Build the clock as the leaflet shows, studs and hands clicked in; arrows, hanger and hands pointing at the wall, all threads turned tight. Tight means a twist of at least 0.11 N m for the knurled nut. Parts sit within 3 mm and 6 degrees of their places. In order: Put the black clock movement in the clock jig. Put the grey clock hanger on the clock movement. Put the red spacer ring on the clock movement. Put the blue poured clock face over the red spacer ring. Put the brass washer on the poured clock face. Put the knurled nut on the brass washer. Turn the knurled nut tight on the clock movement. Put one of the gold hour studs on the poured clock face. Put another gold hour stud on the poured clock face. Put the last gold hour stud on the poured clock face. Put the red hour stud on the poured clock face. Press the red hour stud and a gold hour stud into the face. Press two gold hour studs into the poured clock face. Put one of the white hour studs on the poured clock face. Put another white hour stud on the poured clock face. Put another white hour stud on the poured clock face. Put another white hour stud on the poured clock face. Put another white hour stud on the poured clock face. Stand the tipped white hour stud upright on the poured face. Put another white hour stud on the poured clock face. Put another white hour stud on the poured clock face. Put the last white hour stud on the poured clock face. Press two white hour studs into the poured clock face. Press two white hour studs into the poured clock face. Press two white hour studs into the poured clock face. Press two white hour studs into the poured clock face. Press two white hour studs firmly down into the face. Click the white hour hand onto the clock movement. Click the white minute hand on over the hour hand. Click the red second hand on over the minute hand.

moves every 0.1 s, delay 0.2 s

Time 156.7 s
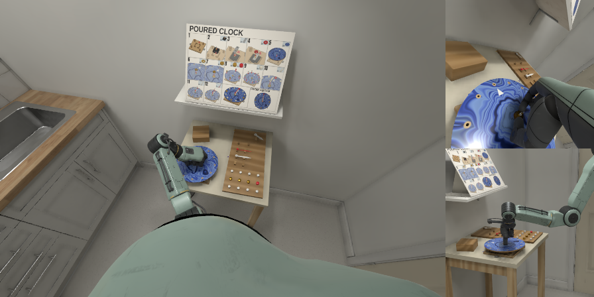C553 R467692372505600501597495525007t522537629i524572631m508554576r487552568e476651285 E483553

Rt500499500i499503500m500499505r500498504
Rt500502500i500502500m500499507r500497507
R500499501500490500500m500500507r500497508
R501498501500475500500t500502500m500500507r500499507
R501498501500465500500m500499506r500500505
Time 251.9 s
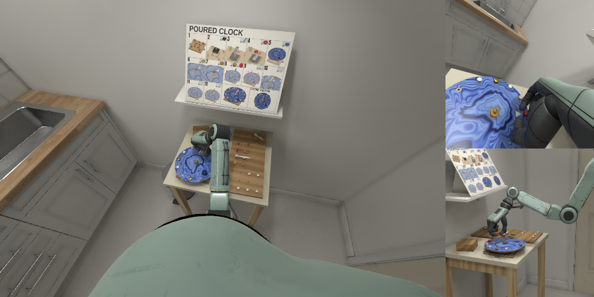C553 R475683383500600501426499567006t522538629i524575630m508552588r487548578e500654284 E483553

R546501459
R546501459
R546503459
R545507460
R540515465
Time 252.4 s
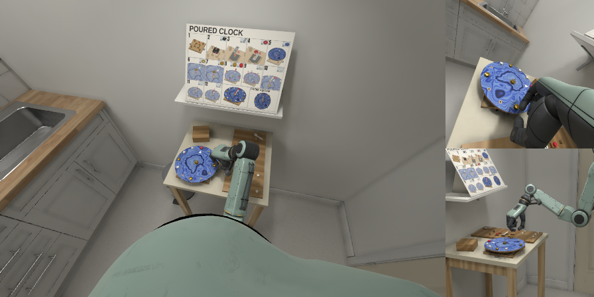C553 R503683358500600501426499567006t522538629i524575630m508552589r487548580e507661264 E483553

R533522471
R522521480
R512514489
R505507496
R502502499
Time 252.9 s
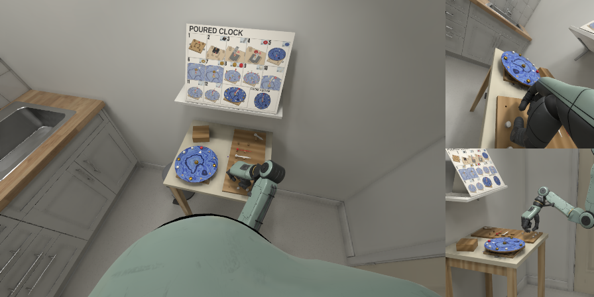C553 R520691344499600501426499567006t522538629i524575630m508552589r487548580e507662256 E483553

hold
hold
R499509499t500499500i499501500
R497517498
R497518497
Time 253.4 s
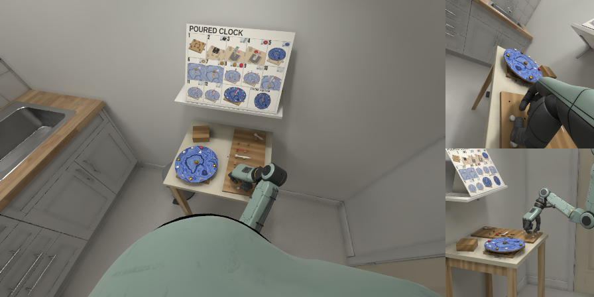C553 R522693342500600500426500567006t522538629i524575630m508552589r487548580e507662255 E483553

R499514498
R500508499
hold
hold
Rt500504500i500497501
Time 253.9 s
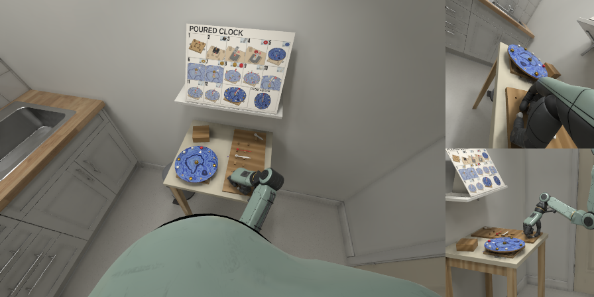C553 R521700342500600500425500567007t522537629i524575630m508552590r487548580e505663253 E483553

Rt500505500i500496501
Ri501495501
Rt500498500i501495500
Ri500495500
Rt500499500i499500500
Rt500503498i500500499m500500499r500500499
